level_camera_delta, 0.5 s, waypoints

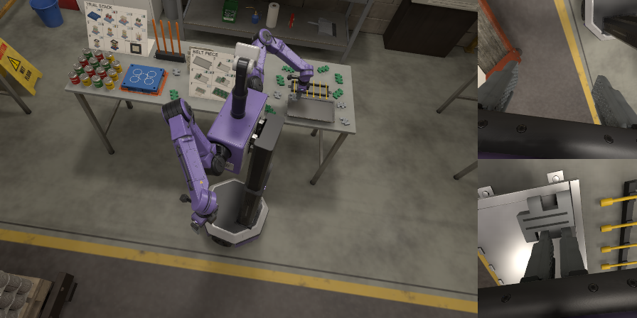R 483 1441 1327, 0 100 0, 14 0 99, 13. L -53 1169 390, 0 100 0, 63 0 78, 94. Base. Camera 1525, 6 86 50, 100 -7 0

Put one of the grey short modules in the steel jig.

R506504498500499500487 L500500500 B500500500
